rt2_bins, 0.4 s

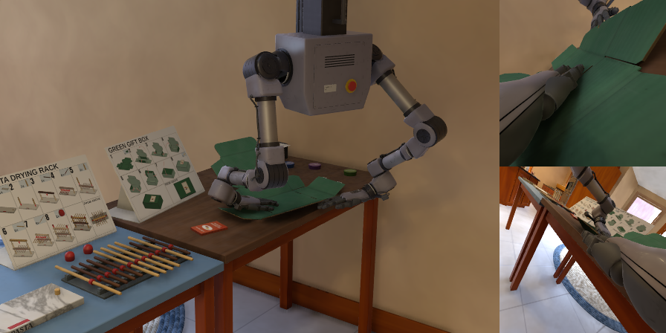R 59 -159 763, 7 41 -91, 38 84 40, 28, tips 56 104 74, 30 144 97, 5 151 106, -20 142 100, -44 122 86. L 238 118 751, 4 -31 -95, -8 95 -31, 34, tips 56 -104 75, 31 -147 91, 5 -158 95, -21 -149 93, -44 -123 85. Base. Camera -1866 1445 1707, 82 -50 -28, -52 -85 0

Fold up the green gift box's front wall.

0 150 117 151 117 116 137 180 128 128 128 128 128 128 128 128 128 128 129 127 128 128 128 128 128 128 128 128 128 206 128 128 128 128 129 130 128 128 128 128 132 132 128 129 128 128 128 128
